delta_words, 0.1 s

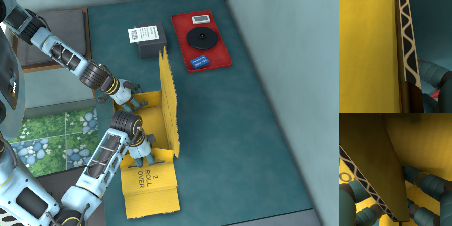R -82 1003 508, 18 98 5, -20 -1 98, 0, tips 18 -1 124, 19 14 129, -19 7 126, -19 -9 126. L -109 988 714, 60 80 11, -14 -4 99, 7, tips 19 11 129, 19 -12 129, -19 -10 129, -19 12 130. Base. Camera 1022, -1 83 56, 100 1 0

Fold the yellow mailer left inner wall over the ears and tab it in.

R right 1 down 3 away 1 tipaway 0t500506497i500492498m500492495r500513493 L right 2 up 3 tipaway 1 ccw 1 tipright 4 close 2t500499499i500501500m500504499r500494498 B500500500
